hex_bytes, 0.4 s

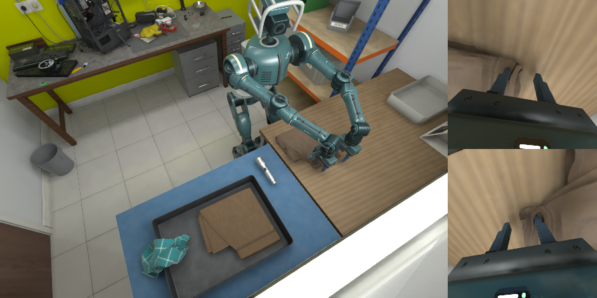R 461 992 526, 8 100 -1, -44 4 90, 50. L 582 993 581, -5 100 -8, 44 -5 -90, 50. Base. Camera 1021, -4 84 54, 100 4 0

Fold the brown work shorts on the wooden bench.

8037A98048DF8047F08C180383C8047247FA8138C0800800800
